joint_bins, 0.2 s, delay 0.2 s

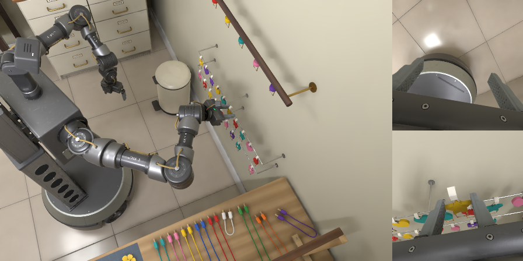R joints 104 69 -97 112 -59 -47 -39, 629 -514 908, 82 -33 -47, -38 -93 0, 43. L joints 92 12 -130 111 -52 -11 -152, 420 131 577, 0 0 -100, 39 -92 0, 110. Torso joints 528. Base. Camera -29 -882 2085, 36 30 -88, 70 -71 4

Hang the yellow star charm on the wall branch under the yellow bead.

154 106 113 120 111 142 150 97 128 128 128 128 128 128 128 255 128 128 128 128
